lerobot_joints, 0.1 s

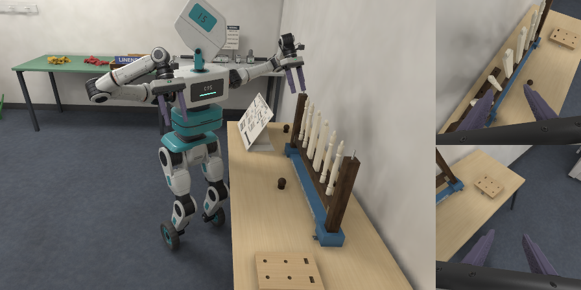R joints 140 72 -94 123 -78 101 56, 401 -319 485, 50 -4 -87, -8 -100 0, 65. L joints 142 78 -97 113 -80 102 39, 415 385 496, 48 0 -88, 4 -100 3, 71. Torso joints 356. Base. Camera 1323 -798 958, -70 52 -49, 58 81 3
{"right_j1.pos": 139.8, "right_j2.pos": 71.8, "right_j3.pos": -94.4, "right_j4.pos": 123.0, "right_j5.pos": -78.4, "right_j6.pos": 100.7, "right_j7.pos": 55.8, "right_grip.pos": 51, "left_j1.pos": 141.7, "left_j2.pos": 78.0, "left_j3.pos": -97.3, "left_j4.pos": 112.8, "left_j5.pos": -79.5, "left_j6.pos": 101.9, "left_j7.pos": 38.6, "left_grip.pos": 55, "t1.pos": 355.7, "forward.pos": 0.0, "left.pos": 0.0, "turn_left.pos": 0.0}

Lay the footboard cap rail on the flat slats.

{"right_j1.pos": 139.8, "right_j2.pos": 71.7, "right_j3.pos": -94.4, "right_j4.pos": 123.0, "right_j5.pos": -78.4, "right_j6.pos": 100.7, "right_j7.pos": 55.9, "right_grip.pos": 51, "left_j1.pos": 140.0, "left_j2.pos": 80.5, "left_j3.pos": -96.5, "left_j4.pos": 104.5, "left_j5.pos": -81.2, "left_j6.pos": 102.9, "left_j7.pos": 27.0, "left_grip.pos": 55, "t1.pos": 355.7, "forward.pos": 0.1, "left.pos": 0.0, "turn_left.pos": 0.0}
